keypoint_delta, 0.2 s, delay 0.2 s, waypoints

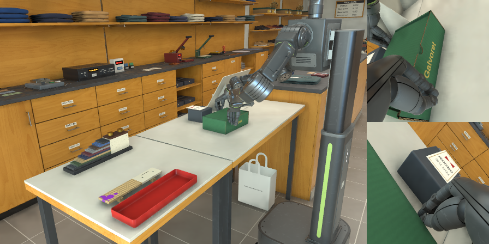R 215 508 1794, 0 100 0, -93 0 37, 0, tips 12 37 105, 18 44 106, 3 42 105, -11 43 102, -23 43 92. L 273 508 1532, 0 100 -2, -4 -2 -100, 0, tips 12 -33 104, 18 -41 105, 3 -41 105, -10 -42 103, -22 -44 92. Base. Camera 1372, -1 31 95, 100 3 0

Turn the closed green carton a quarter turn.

R547500480502501501500501496t500503499i500497499m500498499r500501500l500500500 L461500485501501496499501505t500496499i500500500m500501500r500500500l499499500 B500500500
